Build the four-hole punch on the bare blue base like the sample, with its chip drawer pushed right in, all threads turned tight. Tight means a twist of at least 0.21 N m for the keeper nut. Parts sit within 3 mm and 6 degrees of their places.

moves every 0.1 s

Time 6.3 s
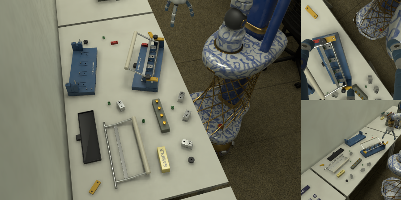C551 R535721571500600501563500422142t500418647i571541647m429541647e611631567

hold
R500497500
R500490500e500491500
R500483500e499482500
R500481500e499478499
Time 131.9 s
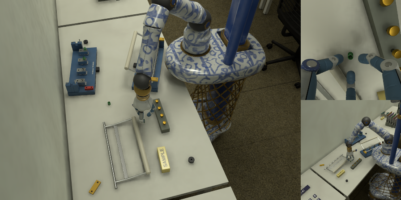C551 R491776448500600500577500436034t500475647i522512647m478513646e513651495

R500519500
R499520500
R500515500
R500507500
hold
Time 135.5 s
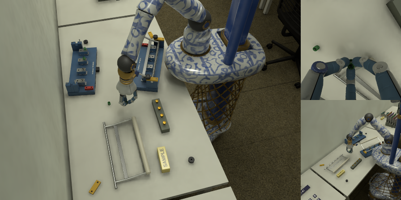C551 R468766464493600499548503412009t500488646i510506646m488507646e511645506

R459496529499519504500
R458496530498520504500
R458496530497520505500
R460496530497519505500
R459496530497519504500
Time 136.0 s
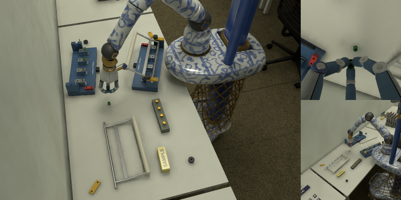C551 R445764481485599499512500401009t500488646i510506646m488507646e506646513

R459497529497519504500
R458496530497519504500
R459496530496519504500
R460496529495519504500
R462498527496518504500
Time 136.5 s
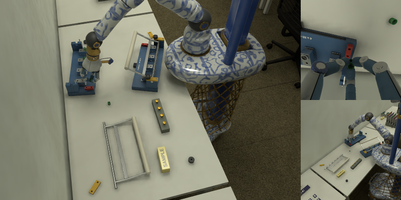C551 R424762496479598498479494402009t500488646i510506646m488507646e498651519

R465500525496516504500
R472505520497512503500
R480509515498509503500i490494494
R490506507499505502500
hold
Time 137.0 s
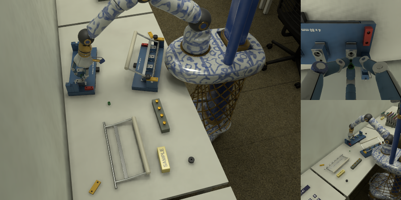C551 R411764505474596499460488409009t500488646i510506646m488507646e492657522

hold
R500500500
hold
R499505500499500501500
R499510499
R499511500
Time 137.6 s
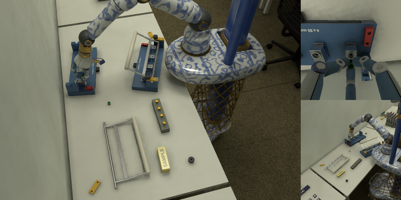C551 R410767505473596498460486409009t500488646i510506646m488507646e491658522

R500509500
R500506500
R501504500
R502502500
R502501500
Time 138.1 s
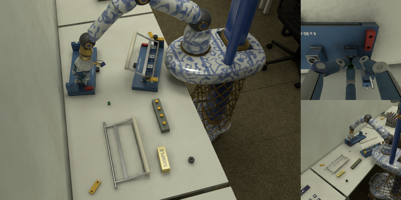C551 R410770505472596498460486409009t500488646i510506646m488507646e490659522

R501500500500500495500
R500500500501500490500i491494495m511494494e493512499
R498500500501500487500
R496500499501500486500
R496501500501500487500
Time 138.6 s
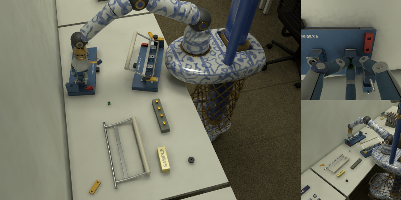C551 R410770505491600499458495409009t500488646i510505646m488507646e485668522

R497501500501500490500
R498500500
R499500500500500499500
hold
hold
Rt500504498i495497497m505497497
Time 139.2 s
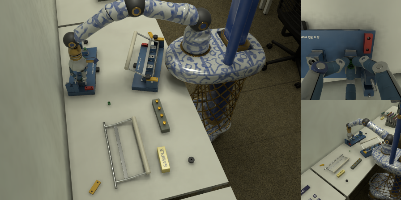C551 R410770505500600500458500409009t500488646i511505646m488507646e482674522

Rt500501500i499500500m501500500
Rt500499500i501501500m499500500
Rt500498500i502501500m499501500
Rt500498500m498501500
Rt500497500i502501500m498501500
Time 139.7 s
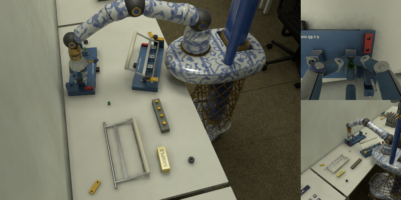C551 R410770505500600500458500409014t500486647i513507647m486508646e482674522

Rt500494500i506503500m495503500
Rt500494500i505504500m496502500
Ri504503500m497502500
hold
R500495500
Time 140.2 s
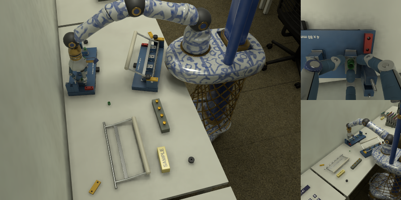C551 R410770505500600500458500409025t500479647i518510647m482510647e482674522

R500487500
R500481500
R500479500
R501485500
R500493500
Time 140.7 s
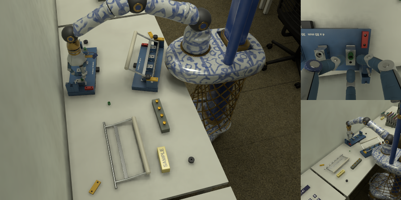C551 R410762505499600500458500409026t500479647i518510647m482510647e484670523

hold
hold
hold
R511492491500498500500t500496500i504502500m497502500
R523486482500495500500
R530491477500494500500i503502500m497502500
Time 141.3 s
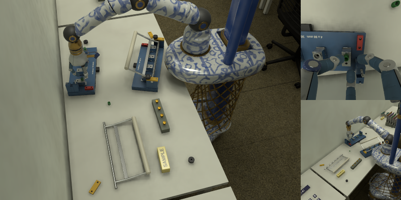C551 R415758501499600500461500408031t500476647i520512647m480511647e488664521

R531501475500494499500
R531510474500493499500
R533515474500493500500
R534517473500494500500
R532518474500494499500
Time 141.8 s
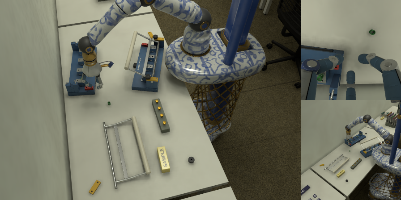C551 R432764487499600500473500404034t500475647i522512647m478512647e495656515

R530519476500494499500
R527520479500494500500
R521519483500495500500
R515518488500497499500
R507511494
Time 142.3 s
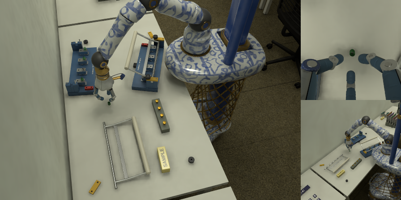C551 R445775476500600500482500402034t500475647i522512647m478512647e497658508

R503504498
hold
hold
R499510501
R498520501
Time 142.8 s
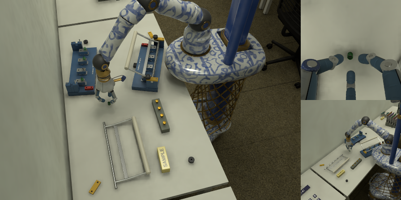C551 R446778476500600500482500402034t500475647i522512647m478512647e496659507

R498520501
R500514501
R501507500
R500502500
hold
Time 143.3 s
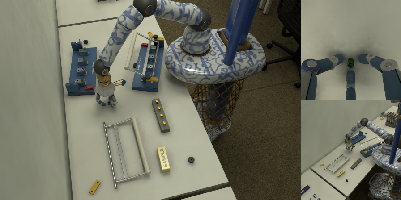C551 R446784476501600500482500402034t500475647i522512647m478512647e494663506

hold
Rt500503500i498499500m502499500
Rt500505500i496497500m504498500
Rt500505500
Rt500505500i496497500m504497500
Rt500505500i495498500m504497500
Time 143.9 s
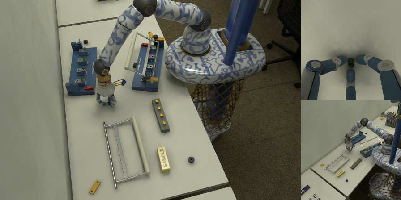C551 R446784476500600500482500402024t500481647i518510647m482510647e494663506

Rt500505500i495498500m504497500
Rt500505500i495498500m505498500
Rt500505500i495497500m505498500
Rt500505500i495497500m505498500
Rt500505500i497498500m505497500
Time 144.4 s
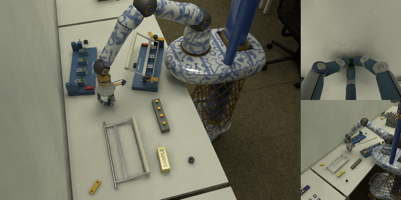C551 R446784476500600500482500402011t500488647i512507647m487507647e494663506

Rt500503498i496497497m504497497
Rt500506496i491495494m508495494
R500499500t500508494i488493492m512493492
R500494500m511494494
R500489500t500508496i490494494
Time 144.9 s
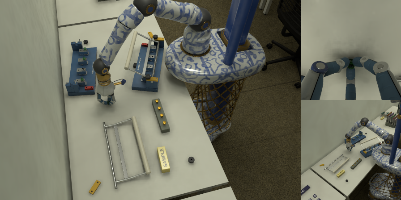C551 R445782476500600500482500402009t500489646i511506646m488506646e494663506

R500487500
R501487500
R500491500
R500497500
hold
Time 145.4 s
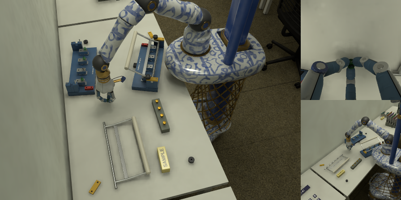C551 R445778476500600500482500402009t500488646i511506646m488506646e496660507

hold
R487493518500502503500
R474486536500505506500
R470484543499506507500
R470484542499506507500
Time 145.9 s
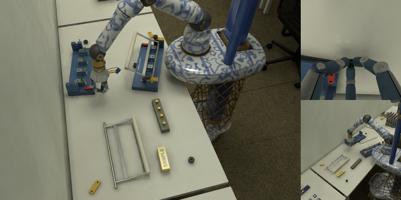C551 R435772491492600499475497403009t500489646i511506646m488506646e495656514

R469484542499507507500
R469485541499507506500
R469485541499506507500
R470485542499506507500
R472488539498506506500
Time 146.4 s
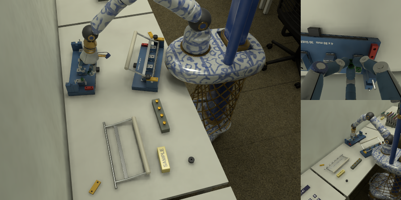C551 R419765512481598499465492407009t500489646i511506646m488506646e494653527

R474492536498505506500
R479498529499504505500
R485503521499503504500
R491503511
R497501503500501501500
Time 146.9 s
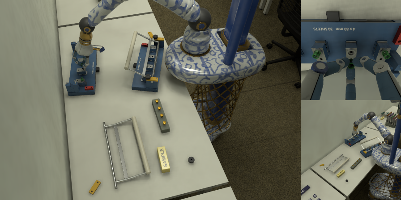C551 R408764526473596498460486410009t500489646i511506646m488506646e491655535

hold
hold
R501506500
R502512499501500501500
R501512499
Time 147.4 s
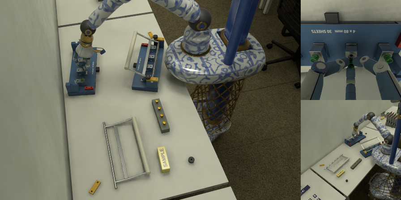C551 R409767525472596498459487410009t500489646i511506646m488506646e490656534

R501508500
R500505500
R500504500
R502503500i491493495m511495494
R503501500500500499500
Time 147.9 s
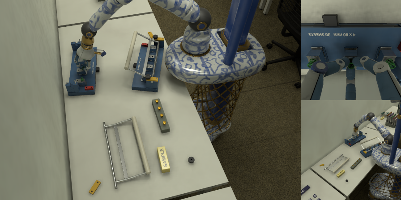C551 R409770525472596499459487410009t500489646i511506646m488506646e489658533

R501499500500500495500
R500500500501500490500e493512497
R498501500501500487500
R497501499501500486500
R496501500501500487500
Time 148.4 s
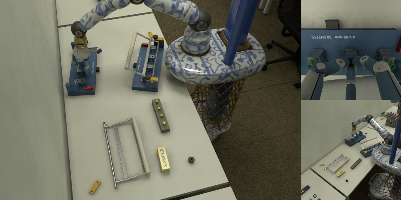C551 R409770525493600500457497410009t500489646i511506646m489507646e485666533

R497500500501500490500
R499500500500500495500
hold
Ri489494494
hold
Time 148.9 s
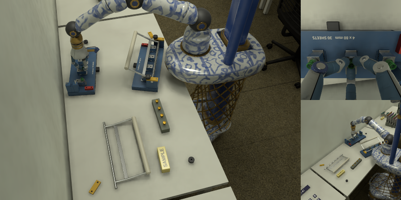C551 R409770525499600501457500410009t500489646i511506646m489507646e482672533

Rt500506497i492496496m508496496
Rt500502499i497498499m503499499
Rt500499500i501500500m499500500
Rt500499500i501500500m499501500
Rt500498500i502501500m499501500
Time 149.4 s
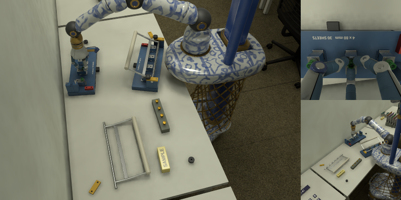C551 R409770525499600501457500410012t500487646i513507647m487508646e482672533

Rt500498500i502501500m498501500
Rt500494500i505503500m495503500
Rt500494500i505503500m495503500
Rt500495500m497502500
Rt500497500m498501500
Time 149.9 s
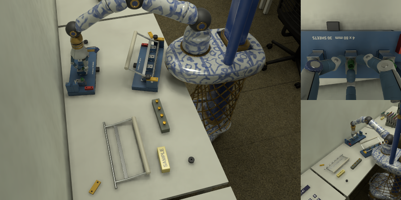C551 R409770525499600501457500410024t500480646i518510647m482511646e482672533

R500498500
R500491500
R500484500
R500480500
R500481500
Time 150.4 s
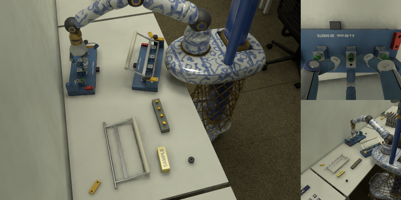C551 R409763525499600501457500410026t500479646i518510647m482511646e483669533

R500489500
R500496500
hold
hold
R519495488500499499500t500497500i503502499m498501500
R537490477500497499500t500495500i504503499m496502500
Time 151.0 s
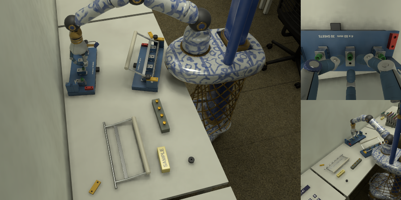C551 R412761523500600500458500409027t500478646i519510647m481511646e486664532

R544488473500497500500i504503500
R545490472500497500500
R545490472500497499500
R545490472500497499500
R545490472500496499500
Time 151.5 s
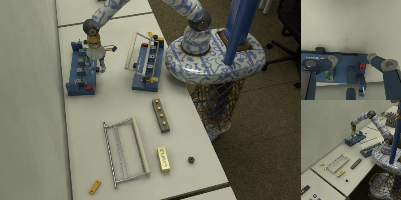C551 R436755508499600501463500407035t500474646i522513647m478513646e501646526

R545490472500496499500
R545493473500497499500
R545496473500497499500
R544499472500497499500
R544503472500497499500
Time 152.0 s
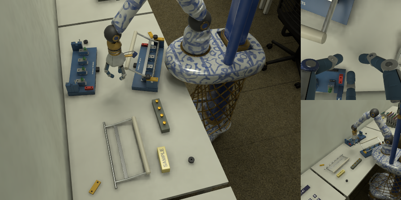C551 R461752492499600501470500405036t500474646i522513647m478513646e516635521

R544508473500497499500
R544511474500496499500
R544513473500496499500
R544513473500497499500
R544513473500497499500
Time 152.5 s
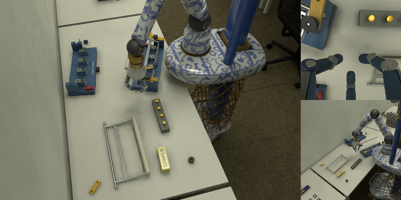C551 R486758477500600501476501403036t500474646i522513647m478513646e524633514

R544513473499497500500
R540513475499497500500
R537515477500497499500
R531517481500498499500
R522516487
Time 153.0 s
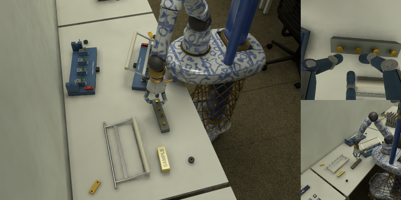C551 R507766463500600501481501402036t500474646i522513647m478513646e529636503

R512510494499499500500
hold
R500500500
hold
R499501500
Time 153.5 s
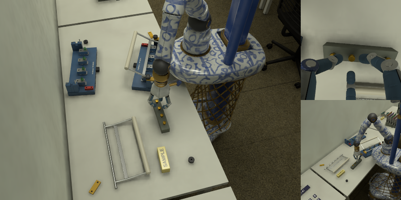C551 R510769462500600500482500402036t500474646i522513647m478513646e530637500

R499508499
R499516497
R499516497
R499512499
R500506501
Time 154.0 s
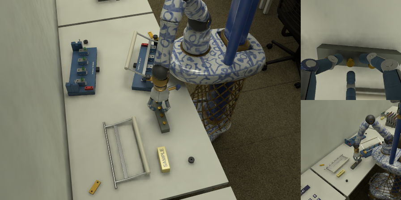C551 R510776461500600500482500402036t500474646i522513647m478513646e527641496

R500502500
R500500500
hold
Rt500502500i498498500m502499500
Rt500504500i496497500m504498500
Rt500504500i496497500
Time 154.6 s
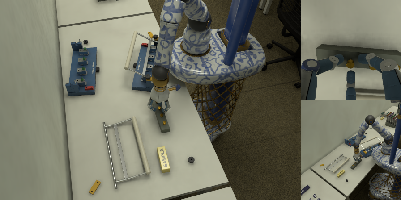C551 R510776461500600500482500402030t500477646i520511647m480512646e527642495

Rt500504500i495498500m504498500
Rt500504500i495498500m504497500
Rt500504500i495498500m504497500
Rt500504500i495497500m504497500
Rt500504500i495497500m504498500
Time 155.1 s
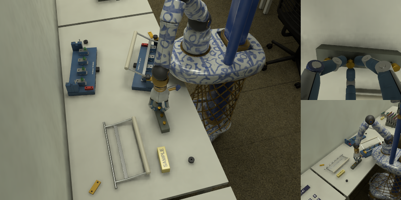C551 R510776461500600500482500402017t500483646i513508647m485508647e527641495

Rt500504500i495497500m504498500
Rt500504500i495497500m504498500
Rt500501500i498499499m501499499
Rt500504498i493496496m506497497
Rt500508495i489493492m511494493
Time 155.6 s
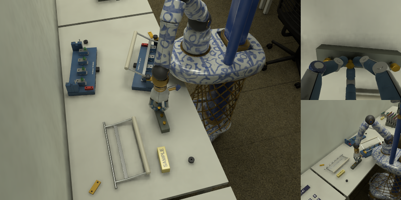C551 R510776461500600500482500402012t500485647i511507647m488507647e527641495

Rt500511494i486491491m514492492
R500499500i487492492
R500494500
R500488500
R500485500
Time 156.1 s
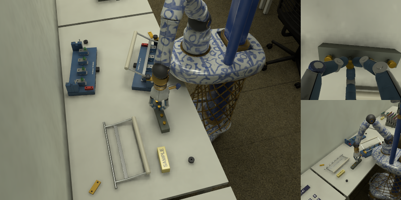C551 R510773461500600500482500402010t500486646i510506646m488506646e528640497

R500484501
R500482500
R500481500t500506497i492494495m508495495
R500488500
hold
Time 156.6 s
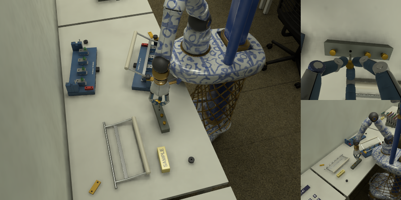C551 R510765461500600500482500402011t500485646i510506646m488506646e531635503

Rt500507497i491495495m508496496
hold
R498497502
R489485511
R478472522500501500500e505486525
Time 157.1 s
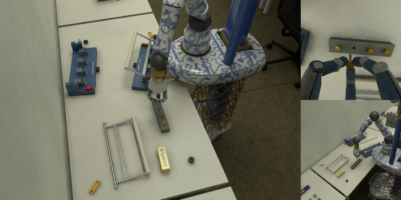C551 R506760464500600500482500402011t500485646i510506646m488506646e531634506

R471470529500502500500e506486527
R469473530501503500500t500508496i490494494m510494495
R466476532501503500500t500509495i489493493m511494494
R465478533500502500500t500511495i488492492m512493493
R465478534500502500500
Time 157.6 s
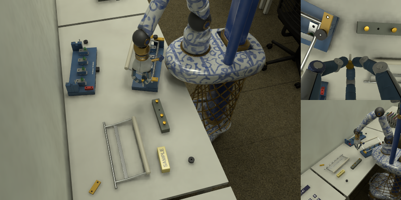C551 R490747480500600500477500403010t500485646i510506646m488506646e533628520

R466479533501503500500
R465480534501503500500t500510495i488492493
R465482534501502500500
R464486535501503500500
R464490535
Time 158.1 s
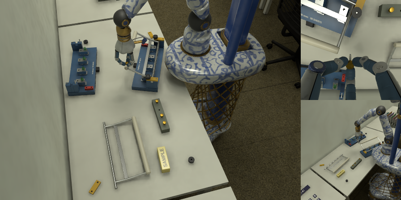C551 R469737501501600500472501404010t500486646i510506646m488506646e530627527

R463496536500502501500
R462501536500503501500
R462506537501503500500
R462508537501503500500
R463509536500503501500
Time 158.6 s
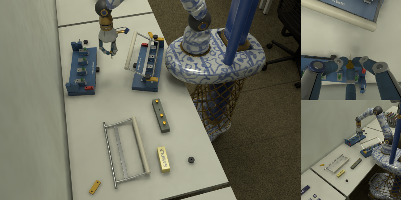C551 R448738522501600501467501406010t500486646i510506646m488506646e517632531

R463509536500503501500
R462509536501503501500
R463510536501503501500
R463510536500502501500
R463509537500502501500
